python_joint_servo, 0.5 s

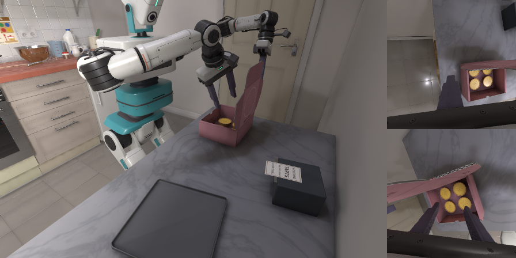R joints 97 27 -78 87 -75 80 88, 501 -2 974, 5 45 -89, -42 -80 -43, 66. L joints 121 48 -111 80 -61 84 -143, 537 264 986, 10 -25 -96, 12 -96 26, 0. Torso joints 261. Base. Camera 811 -626 1242, -52 70 -50, 81 59 -1
right.servo_j([1.695, 0.468, -1.368, 1.520, -1.301, 1.395, 1.531])
right.gripper.move(0.066)
left.servo_j([2.119, 0.835, -1.938, 1.398, -1.056, 1.469, -2.491])
left.gripper.move(0.000)
torso.move(0.261)
base.move(0.000, 0.000, 0.000)

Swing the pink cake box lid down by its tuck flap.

right.servo_j([1.461, 0.623, -1.125, 1.300, -0.748, 1.349, 1.728])
left.servo_j([2.083, 0.758, -1.927, 1.295, -1.048, 1.464, -2.477])
